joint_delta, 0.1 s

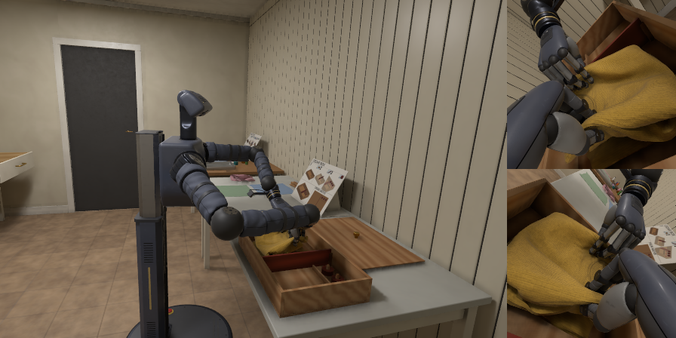R joints 55 64 -63 95 123 -66 -84, 480 -234 86, 11 25 -96, -14 96 23, 2, tips 13 29 123, 21 46 124, 4 48 126, -12 47 122, -28 49 109. L joints 87 19 -107 107 48 -28 33, 459 -121 86, 19 -20 -96, -21 95 -24, 3, tips 15 -34 125, 21 -53 126, 2 -50 126, -13 -47 122, -28 -49 109. Torso joints 661. Base. Camera 180 -1316 605, 12 97 -21, 99 -11 4

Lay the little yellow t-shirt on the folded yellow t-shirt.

R505481492481483489508498t506535485i498481490m501489494r500500500l500500500 L509490479476538524476497t504458479i498525488m504514492r500500500l500499500 B500500500
